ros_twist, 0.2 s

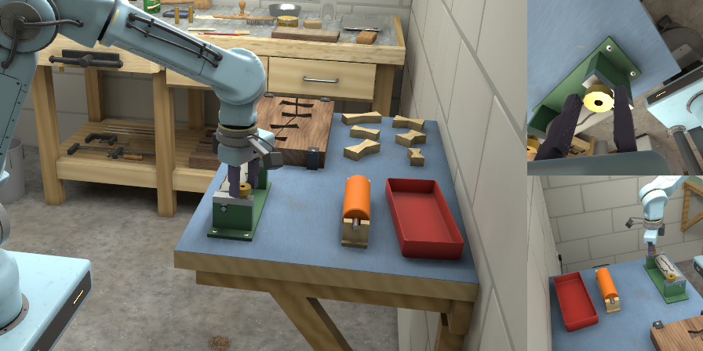R 505 107 91, 0 0 -100, -49 -87 0, 38. Camera 683 -867 571, -12 90 -42, 99 15 3

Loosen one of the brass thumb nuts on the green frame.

twist: {linear: {x: -0.024, y: 0.022, z: 0.001}, angular: {x: 0.00, y: 0.00, z: -1.81}}
gripper: {position: 0.038}
